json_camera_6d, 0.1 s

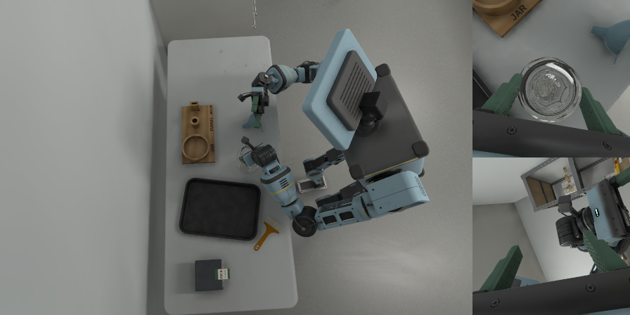R 78 -163 1400, -16 80 -58, 15 60 79, 86. L 58 -17 1526, -26 -5 96, 82 -54 19, 78. Base. Camera 1562, -1 -35 -94
{"right": {"position": [0.078, -0.163, 1.400], "rotation": [-0.976, -0.037, 0.215, 0.151, 0.595, 0.789], "gripper": 0.086}, "left": {"position": [0.058, -0.017, 1.526], "rotation": [-0.507, -0.843, -0.183, 0.822, -0.536, 0.193], "gripper": 0.078}, "base": [0.000, 0.000, 0.000]}

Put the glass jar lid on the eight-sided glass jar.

{"right": {"position": [0.078, -0.163, 1.400], "rotation": [-0.976, -0.037, 0.215, 0.151, 0.595, 0.789], "gripper": 0.086}, "left": {"position": [0.058, -0.017, 1.528], "rotation": [-0.507, -0.842, -0.183, 0.822, -0.536, 0.193], "gripper": 0.068}, "base": [0.000, 0.000, 0.000]}
